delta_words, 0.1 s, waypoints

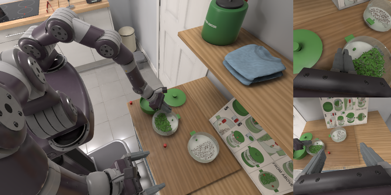R -11 532 118, 74 58 34, 43 -1 -90, 94. L 86 774 487, 68 70 -21, -31 1 -95, 5. Base. Camera 838, -4 80 60, 100 5 0

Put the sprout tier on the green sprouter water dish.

R left 1 up 1 near 1 tipaway 0 L up 24 away 10 tipaway 0 close 5 B500500500
